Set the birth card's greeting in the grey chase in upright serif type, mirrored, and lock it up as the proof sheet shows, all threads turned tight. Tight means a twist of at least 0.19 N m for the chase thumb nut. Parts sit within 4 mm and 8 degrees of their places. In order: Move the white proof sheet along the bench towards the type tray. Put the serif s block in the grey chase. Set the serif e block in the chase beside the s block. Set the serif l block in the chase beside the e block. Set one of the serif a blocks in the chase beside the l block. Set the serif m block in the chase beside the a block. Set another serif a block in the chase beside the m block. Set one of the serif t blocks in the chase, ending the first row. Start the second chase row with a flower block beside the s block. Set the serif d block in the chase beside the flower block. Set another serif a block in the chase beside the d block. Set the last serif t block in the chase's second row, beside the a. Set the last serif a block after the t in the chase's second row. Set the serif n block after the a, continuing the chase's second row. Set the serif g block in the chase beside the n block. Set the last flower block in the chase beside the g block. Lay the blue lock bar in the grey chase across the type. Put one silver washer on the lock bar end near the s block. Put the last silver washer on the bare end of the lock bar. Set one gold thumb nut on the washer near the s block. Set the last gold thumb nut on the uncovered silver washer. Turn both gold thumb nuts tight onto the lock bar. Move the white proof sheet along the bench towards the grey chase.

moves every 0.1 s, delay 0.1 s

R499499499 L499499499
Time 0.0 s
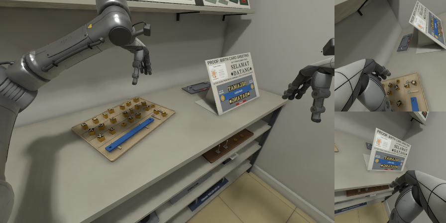C532 R592552340500600500523500597103t509490633i525612635m507613635r489613631e645541265 L475547389500600500477500403104t509510633i525388635m506387635r489387631e396539335 E513532

E491503
E469509
L500499499 E437518
E403528
E375536
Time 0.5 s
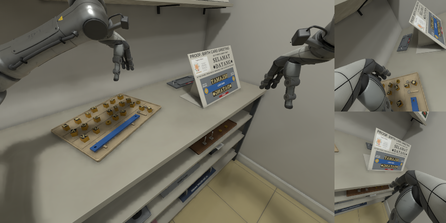C535 R574551353500600500507500600103t509490633i525612635m507613635r489613631e638541287 L451547383500600500493500400104t509510633i525388635m506387635r489387631e381538318 E504535

E358540
E355541
E365539
E386533
E419523
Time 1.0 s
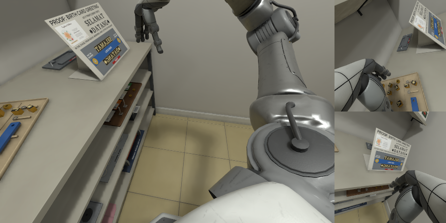C546 R474548373500600500439500579103t509490633i525612635m507613635r489613631e566537367 L363543315500600500561500420104t509510633i525388635m506387635r489387631e354534220 E463546

hold
hold
hold
hold
hold
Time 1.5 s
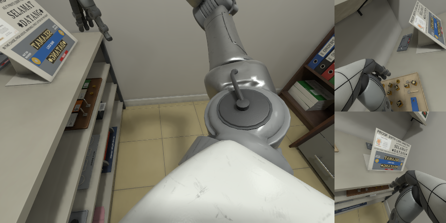C550 R445547365500600500424500565103t509490633i525612635m507613635r489613631e535536378 L348542284500600500576500435104t509510633i525388635m506387635r489387631e360533189 E450550

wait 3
Lr500505501
Lr499529498
Li501500500r499563474
Lr501562447
Lr505534447
Lr502508469
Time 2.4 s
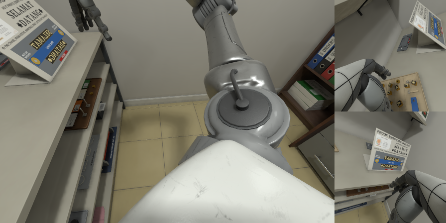C550 R445547365500600500424500565103t509490633i525612635m507613635r489613631e535536378 L348542284500600500576500435104t509510633i526388635m506387635r487449606e360533189 E450550

Lr499501491
Lr500500495
hold
R501501497499500500500
R500505493496500500500
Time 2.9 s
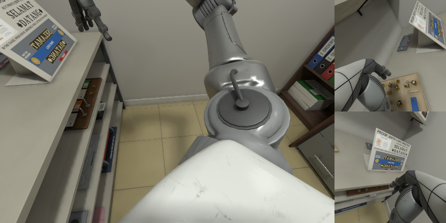C550 R445547365500600500424500565103t509490633i525612635m507613635r489613631e535536378 L348542284500600500576500435104t509510633i526388635m506387635r489457572e360533189 E450550

R500510488492500500500e500506501
R499515483487501500500e501507501
R500518478483502500500e502509501
R501521472479502499500e501511501
R502522467475504498500e503515502
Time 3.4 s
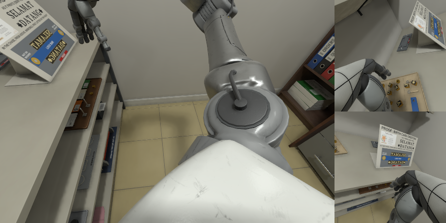C550 R444553358500598482425512565103t509490633i525612635m507613635r489613631e536539379 L348542284500600500576500435104t509510633i526388635m506387635r489456571e360533189 E450550

R503521463471506497500e502515501
R504519459466508495500e504518501
R505516457462511493500e506521501
R505511457458514490500e506522500
R505504460455516486500e508522500
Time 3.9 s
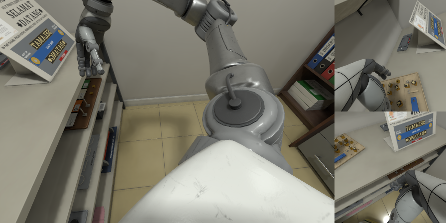C550 R446563336501574433435551556103t509490633i525612635m506613635r489613631e539547379 L348542284500600500576500435104t509510633i526388635m506387635r489456571e360533189 E450550

R503498464451519481500e508524499 Le500501500
R500492472449522477500e511527498
R493487481446524473500e511528497 Le500502502
R483478493442527472500e513530496 L501499499
R471469508440531474500e512533495
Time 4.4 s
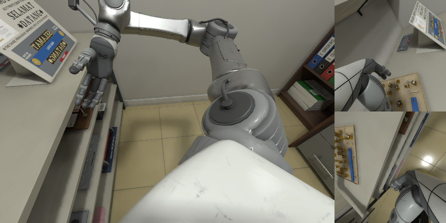C550 R445559317480498402476597503103t509490633i525612635m506613635r489613631e544559379 L348542284500600500576500435104t509510633i526388635m506387635r489456571e360533189 E450550

R465461522442532478500
R466464535446532481500
R470471546447531481500
R477485555447529480500
R483502561445528478500
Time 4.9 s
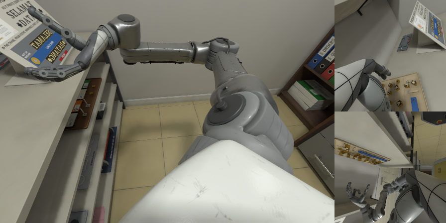C550 R426538333425443466489561421103t509490633i525612635m506613635r489613631e550573376 L348542284500600500576500435104t509510633i526388635m506387635r489456571e360533189 E450550

R490520561445526477500
R498536558444523476500
R506549550445522475500
R513558540447521475500e515526485
R520562529451520475500e514525485
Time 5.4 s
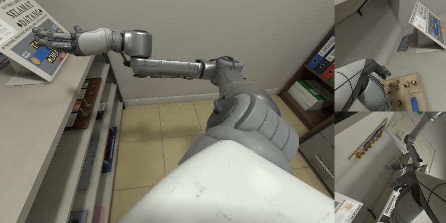C550 R420553367411491545458480412103t509490633i525612635m506613635r489613631e559587369 L348542284500600500576500435104t509510633i526388635m506387635r489456571e360533189 E450550

R526561519455519476500e513524485
R531556510459519478500e511520486
R535551503463519479500e511519486
R538547498467518480500e510517487
R539542493470516481500e509514488
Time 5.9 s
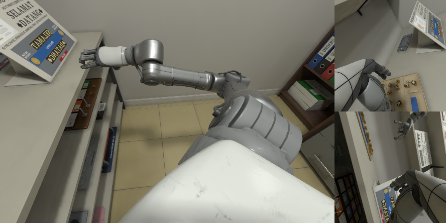C550 R435587377440564548420453463103t509490633i525612635m506613635r489613631e566598362 L348542284500600500576500435104t509510633i526388635m506387635r489456571e360533189 E450550

R539537490474515481500e508512489
R538533488477515482500e507510490
R537528486480514483500e506509491
R535523486482512484500e505507493
R532519487485510486500e505505493
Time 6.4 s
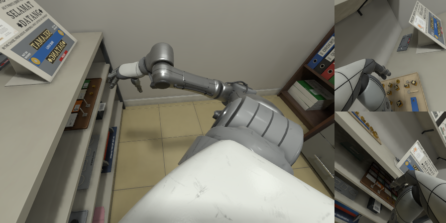C550 R457608371475595521404474506103t509490633i525612635m506613635r489613631e572605355 L348542285500600500576500435104t509510633i526388635m506387635r489456571e360533189 E450550

R528516488488509488500e504505494
R524512490491507490500e503504495
R519508491493506491500e501502498
R513504493495504494500e500501499
R508503496497502496500e499501500
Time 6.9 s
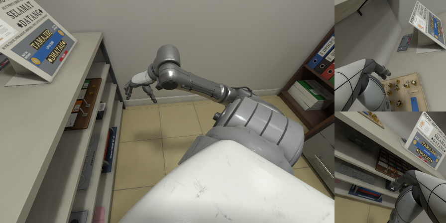C550 R471617365496600503403496524103t509490633i525612635m506613635r489613631e575608351 L348542285500600500576500435104t509510633i526388635m506387635r489456571e359533189 E450550

R504501498499501498500
hold
hold
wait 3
R501498499
hold
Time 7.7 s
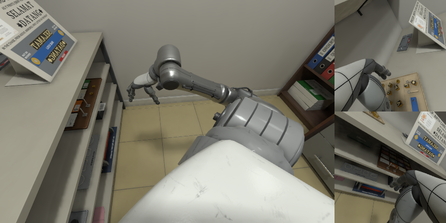C550 R473618364500600500403500526103t509490633i525612635m506613635r489613631e575608351 L348542285500600500576500435104t509510633i526388635m506387635r489456571e360533189 E450550

hold
hold
L501500500
L505502506500500499500
L512507520501499497500e499501519
L523513536501498496500e500498532
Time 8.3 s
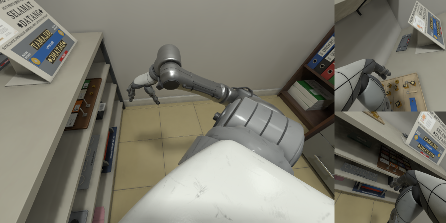C550 R474617364500600500403500526103t509490633i525612635m506613635r489613631e576608351 L349543287501600500576499435104t509510633i526388635m506387635r489456571e359534191 E450550

L535519551500497495500e503495547
L547525562500496494500e507493558
L557529567500496494500e512492564
L566533568499495496500e520488571
L572536564499493499500e528487574
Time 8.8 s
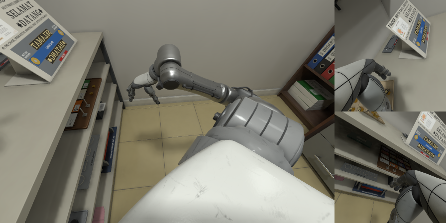C550 R474617363500600500403500526103t509490633i525612635m506613635r489613631e575608351 L372556317512599499580490441104t509510633i526388635m506387635r489456571e362530215 E450550

L573538557499493502500e534486570
L570539547500493504500e539487565
L562537537500493505500e541487556
L551533528501494506500e540489547
L540527520502495506500e535493537
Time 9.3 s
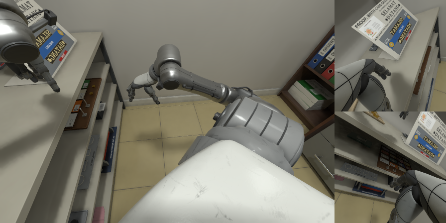C550 R473617363500600500403500526103t509490633i525612635m506613635r489613631e575608350 L407576343506600497587493452104t509510633i526388635m506387635r489456571e381522250 E450550

L528520512502496505500e527496526
L517511506502498503500e517498516
L507504502e507500507
hold
hold
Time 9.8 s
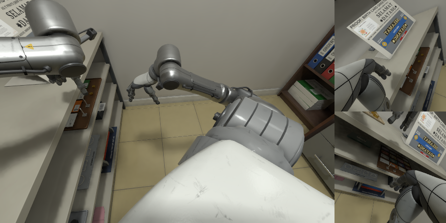C550 R473617363500600500403500526103t509490633i525612635m506613635r489613631e575608350 L418584349500600500590500456104t509510633i526388635m506387635r489456571e392520262 E450550

hold
hold
hold
L500499498
L500498497
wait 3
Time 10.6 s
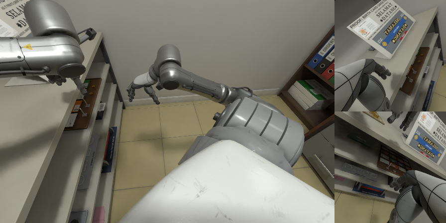C550 R473617363500600500403500526103t509490633i525612635m506613635r489613631e575608350 L418584348500600500590500456104t509510633i526388635m506387635r489456571e392520262 E450550

Re495506498
Re486520492
Re476532487
Re470535484
Re467533483
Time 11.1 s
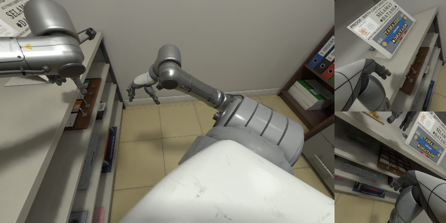C550 R473617363499600500403500526103t509490633i525612635m506613635r489613631e570615347 L418584348500600500590500456104t509510633i526388635m506387635r489456571e392519262 E450550

Re465530483
Re468525485
hold
hold
hold
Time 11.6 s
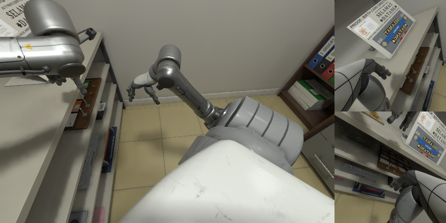C550 R473617363499600500403500526103t509490633i525612635m506613635r489613631e556629339 L418584348500600500590500456104t509510633i526388635m506387635r489456571e392520262 E450550

R500497499 L501497499
R500494499e497496500 L500494499e501496502
R500489498e497491499 L500489498e501491501
R500484498e498486499 L500484498e501486501
R500480499e499482500 L500480498e501483502
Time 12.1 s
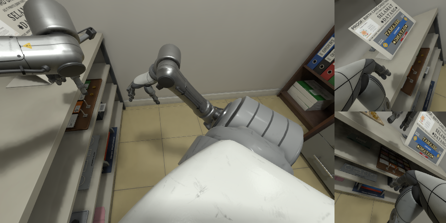C550 R473617363500600500403500526103t509490633i525612635m506613635r489613631e555630339 L418583348500600500590500456104t509510633i526388635m506387635r489456571e392520262 E450550

R500477499e499478502 L500477499e501480501
R500473499e498476504 L500473499e501478501
R500474499e498477503 L500474498e501478501
R500477499e499478501 L500477498e501480501
R500479498e500479500 L500479499e501481502
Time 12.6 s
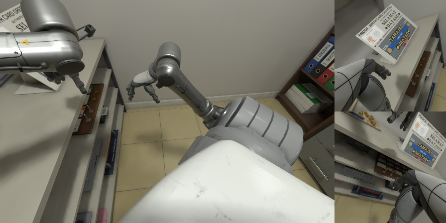C550 R473616363500600500403500526103t509490633i525612635m506613635r489613631e555629341 L418582348500600500590500456104t509510633i526388635m506387635r489456571e393519262 E450550

R500478499e499479500 L500478499e501481502
R500477499e499479500 L501477498e501480502
R501479499e500479499 L501479498e501481502
R501478498e500479500 L500478499e501481502
R500479498e499479500 L500479499e501481502
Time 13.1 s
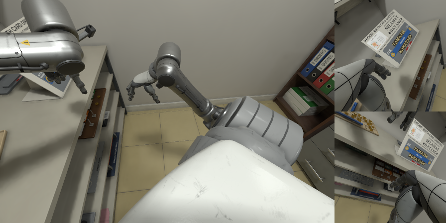C550 R473616363500600500403500526103t509490633i525612635m506613635r489613631e555629340 L418582348500600500590500456104t509510633i526388635m506387635r489456571e393520262 E450550

R500477499e499479501 L500478498e501480501
R500478499e499479500 L500478498e501481501
R500478499e499479501 L500477498e501480501
R500481498e500480499 L500480498e501482502
R500479499e500480500 L500480499e501482502
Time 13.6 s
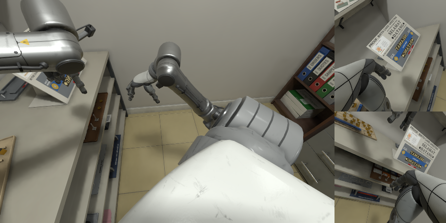C550 R473616363500600500403500526103t509490633i525612635m506613635r489613631e555629341 L418581348500600500590500456104t509510633i526388635m506387635r489456571e393519262 E450550

R500478499e499479501 L500479499e501481502
R500479499e499480500 L500479498e501481502
R500479498e499480499 L500479498e500482502
R500477498e499479500 L500478498e501481502
R500477498e499478501 L500477498e501480502
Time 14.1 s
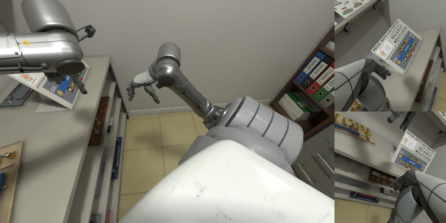C550 R473616363500600500403500526103t509490633i525612635m506613635r489613631e555630340 L418582348500600500590500456104t509510633i526388635m506387635r489456571e392520262 E450550

R501478499e500479501 L500478498e501480502
R501479499e500480500 L501479498e501481502
R500479499e499480500 L501479499e501482502
R500479498e499480500 L500479499e501482502
R500481498e500481499 L500481498e501483502
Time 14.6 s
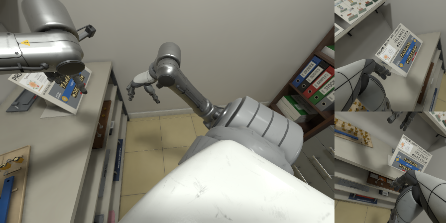C550 R473616363500600500403500526103t509490633i525612635m506613635r489613631e555629340 L418582348500600500590500456104t509510633i526388635m506387635r489456571e393520262 E450550

R500485498e501483496 L500485498e500484502
R500490499e501488496 L500490498e500490502
R500495499 L500495498
hold
hold
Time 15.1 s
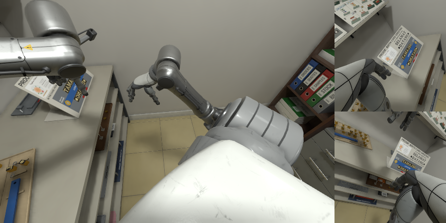C550 R473618363500600500403500526103t509490633i525612635m506613635r489613631e555629339 L418584348500600500590500456104t509510633i526388635m506387635r489456571e392519262 E450550

hold
hold
hold
B501498502
B505493505
B509486509
